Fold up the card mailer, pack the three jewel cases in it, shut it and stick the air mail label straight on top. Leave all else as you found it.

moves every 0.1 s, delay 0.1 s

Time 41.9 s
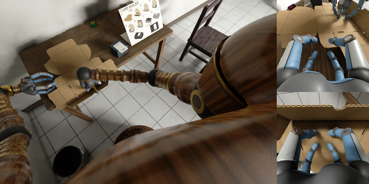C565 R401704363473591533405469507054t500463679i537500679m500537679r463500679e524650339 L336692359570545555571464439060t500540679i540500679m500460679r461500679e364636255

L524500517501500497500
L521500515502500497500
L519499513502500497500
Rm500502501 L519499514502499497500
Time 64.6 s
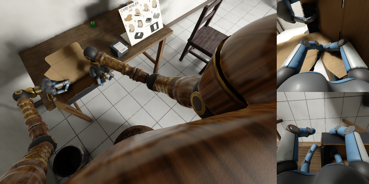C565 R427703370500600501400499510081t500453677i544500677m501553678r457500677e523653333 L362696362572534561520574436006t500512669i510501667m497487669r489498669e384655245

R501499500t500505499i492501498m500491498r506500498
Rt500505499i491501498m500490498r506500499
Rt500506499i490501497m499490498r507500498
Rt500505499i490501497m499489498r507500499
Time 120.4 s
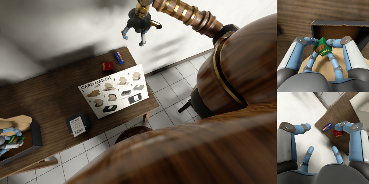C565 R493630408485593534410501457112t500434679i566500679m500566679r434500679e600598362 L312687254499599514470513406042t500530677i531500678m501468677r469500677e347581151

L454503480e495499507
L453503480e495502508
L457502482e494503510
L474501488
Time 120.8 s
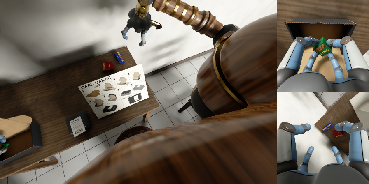C565 R494629408485593534410501457112t500434679i566500679m500566679r434500679e600598362 L291689245499599514470514406042t500530677i531500678m501468677r469500677e346581154

L493499496
hold
hold
hold
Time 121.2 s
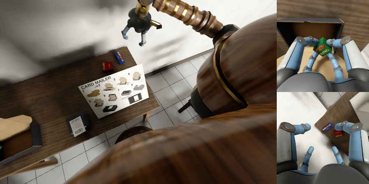C565 R494629408485593534410501457112t500434679i566500679m500566679r434500679e601598362 L284689242499599514470513406042t500530677i531500678m501468677r469500677e345582155

hold
hold
L502499501500501500500
hold
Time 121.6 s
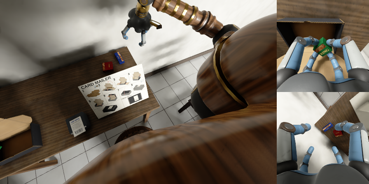C565 R494629408485593534410501457112t500434679i566500679m500566679r434500679e600598362 L284689242499599514470513405042t500530677i531500678m501468677r469500677e345582155

Lr538501476
hold
hold
L498514504
L495529509
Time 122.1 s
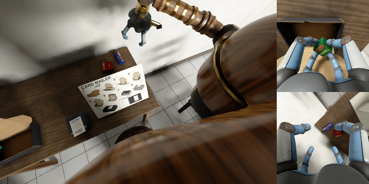C565 R494629408485593534410501457112t500434679i566500679m500566679r434500679e600598362 L284689242499599514469513406042t500530677i531500678m501468677r469500677e345582155

L495533509
L496529506e496517516
L499525503e498514512
L502522501e499514510
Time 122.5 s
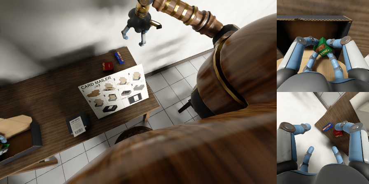C565 R494630408485593534410501457112t500434679i566500679m500566679r434500679e601598362 L282703246499599514469513406042t500530677i531500678m501469677r469500677e344591162

L502517499
L501513499t500473483m499538477
L501510499
L501507499
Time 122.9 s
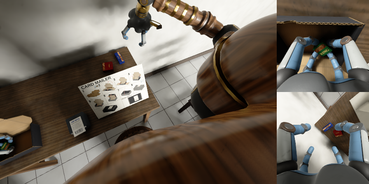C565 R494630408485593534410501457112t500434679i566500679m500566679r434500679e600598362 L282712246499599514469513406042t500530677i531500678m501468677r469500677e343596165

L501503500
hold
hold
hold
hold
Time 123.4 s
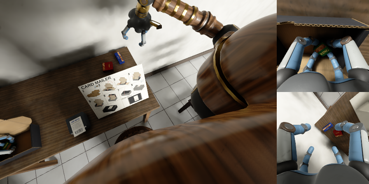C565 R494630408485593534410501457112t500434679i566500679m500566679r434500679e600598362 L282714246499599514469513406042t500530677i531500678m500468677r469500677e344597165

Lt500486493i478500489m500521490r521501490
Lt500500501i499500500m500501500r501500500
Lt500501500i501500500m500499500r499500500
Lt500501500i501500500m500499500r499500500
Lt500501498i501500499m500499499r499500499
Lt500502499i502500499m500499499r498500499
Lt500506500i506500500m500495500r494500500
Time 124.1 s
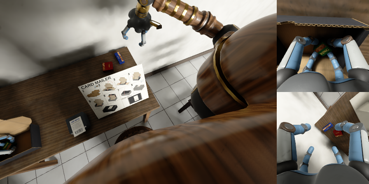C565 R494630408485593534410501457112t500434679i566500679m500566679r434500679e600598362 L282714246499599514469513406048t500533678i534500678m500465678r466500678e344597165

Lt500507501i507500501m500494501r494500501
Lt500507501i505500501
Lt500505501r498500501
Lt500503501
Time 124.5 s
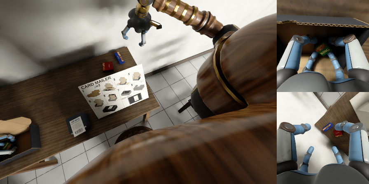C565 R494630408485593534410501457112t500434679i566500679m500566679r434500679e600598362 L282714246499599514469513406061t500541678i540500678m500460678r460500678e344597165

Lt500501501
Lt500499500
Lt500498500
Lt500498500
L502490500
L502475500
L503462496e498477489
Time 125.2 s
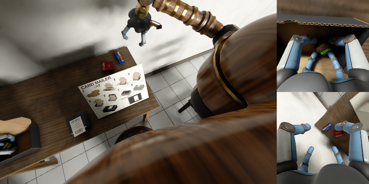C565 R494630408485593534410501457112t500434679i566500679m500566679r434500679e601598362 L282713246499599514469513406062t500541679i540500678m500459678r459500679e344597165

L505456490e500472484
L515460491t500506500i506500500m500494500r494500500e504474481
L529468498t500511500i512500500m500488500r488500500
L540479507t500516500i516500500m500484500r484500500
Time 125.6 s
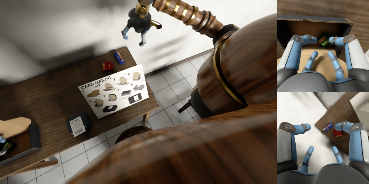C565 R494629408485593534410501457112t500434679i566500679m500566679r434500679e601598362 L285695243498599514469513406064t500542679i541500679m500458679r458500679e345585157

L545490515t500517500i518500500m500482500r482500500
L548497519t500516500i517500500m500483500r483500500e501498498
L549498520t500510500
L549497520r494500500
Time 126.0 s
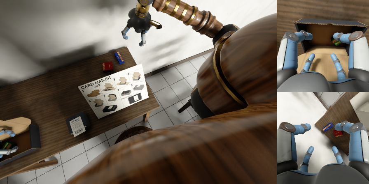C565 R493630408485593534410501457112t500434679i566500679m500566679r434500679e600598362 L303690249498599514469513406105t500563679i561500679m500439679r439500679e347582152

L549497519
L548496520e496505508
L547496523500499499500e493506512
L546497525500498499500e492511517
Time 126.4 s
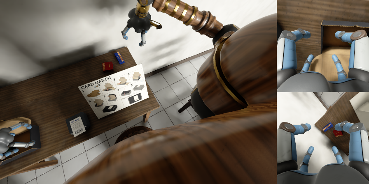C565 R493630408485593534410501457112t500434679i566500679m500566679r434500679e600598362 L325689258498599514470513406115t500567679i567500679m500433679r433500679e347583152

L544497527500497499500e491514520
L543496529500496499500
L542496530500496499500
L539497533500495499500
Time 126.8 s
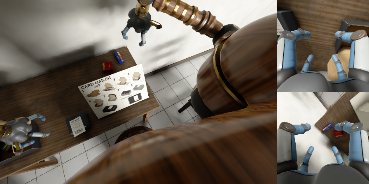C565 R493630408485593534410501457112t500434679i566500679m500566679r434500679e600598362 L344687270498599514474513404115t500567679i567500679m500433679r433500679e344589160

L537497536500495499500
L531497540500495499500
L523498545500494499500
L515498548500494499500e490516555
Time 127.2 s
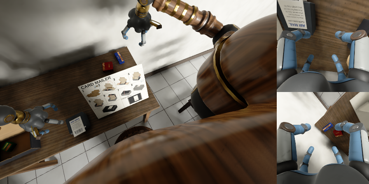C565 R493629408485593534410501457112t500434679i566500679m500566679r434500679e600598362 L360686287498599513482513402115t500567679i567500679m500433679r433500679e339598177

L508498550501494499500e492511554
L503499550501494499500
L501500550501494499500
L500499550501494499500
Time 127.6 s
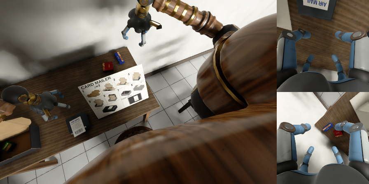C565 R494630408485593534410501457112t500434679i566500679m500566679r434500679e600598361 L364686309499599513493512401115t500567679i567500679m500433679r433500679e335605200

L500499550500494499500e501505552
L502499550501494500500e503502552
L504499550501494500500e506503551
L508500549501494500500e509503550
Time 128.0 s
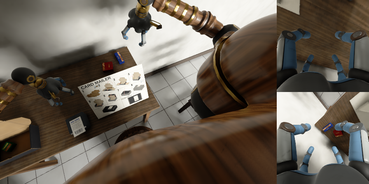C565 R494630408485593534410501457112t500434679i566500679m500566679r434500679e600598361 L365686332500599512502512401115t500567679i567500679m500433679r433500679e336607223

L514502548501495500500e512503550
L519502546501497500500e515503549
L524503543501498500500e517503547
L529504540502498501500e519503545
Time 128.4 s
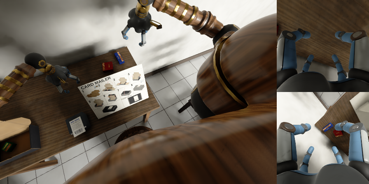C565 R494630407485593534410501457112t500434679i566500679m500566679r434500679e600598361 L370687354500599511510511401115t500567679i567500679m500433679r433500679e341608246

L534505537e521503542
L536504534e523502541
L537505533501500500500e525502540
L538505532e527502539
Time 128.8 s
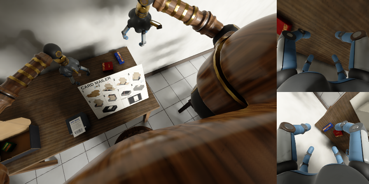C565 R494630407485593534410501457112t500434679i566500679m500566679r434500679e600598361 L385690371499599511512511401115t500567679i567500679m500433679r433500679e350609265

L539505532e529501538
L539505532e531500538
L538506531e534500537
L538505531e536499535
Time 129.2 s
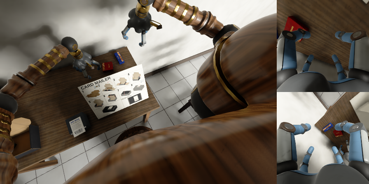C565 R494630407485593534410501457112t500434679i566500679m500566679r434500679e600598361 L402692386500599511512511401115t500567679i567500679m500433679r433500679e363609282

L538505532e539498535
L538505532e542497534
L538505532e546496533
L529503524e537496524
